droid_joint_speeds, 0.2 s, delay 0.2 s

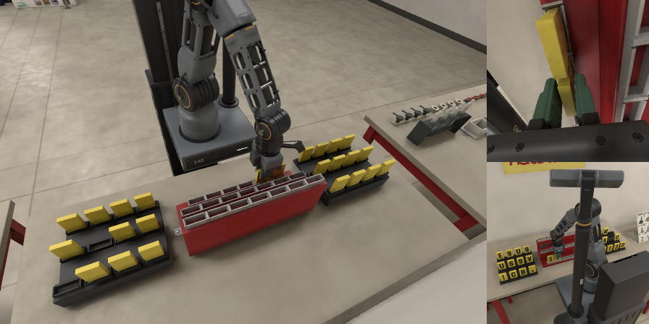R joints -21 9 135 0 35 -67, 352 113 79, 1 0 -100, 100 -4 1, 19. Torso joints 473. Base. Camera 730 -173 658, -57 32 -76, 42 91 6

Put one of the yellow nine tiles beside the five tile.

[-0.11, -0.24, -0.20, 0.00, 0.45, 0.11, 0.66, 0.000, 0.000, 0.000, 0.00]
